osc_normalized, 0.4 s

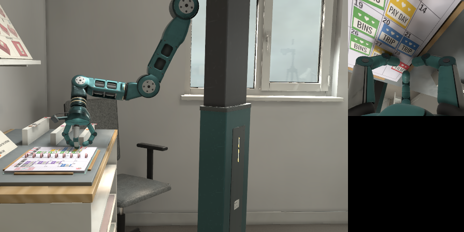R 346 315 882, 3 -4 -100, 60 -80 5, 30, tips 0 -24 137, 20 12 137, -20 12 136. Base. Camera -799 1478 1205, 52 -84 -12, -85 -53 2

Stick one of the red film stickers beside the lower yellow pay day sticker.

[0.004, -0.012, 0.028, 0.002, 0.028, 0.084, 0.72, 0.000, 0.033, -0.003, -0.027, -0.017, 0.000, 0.029, -0.017, -0.001, 0.000, 0.000, 0.000]
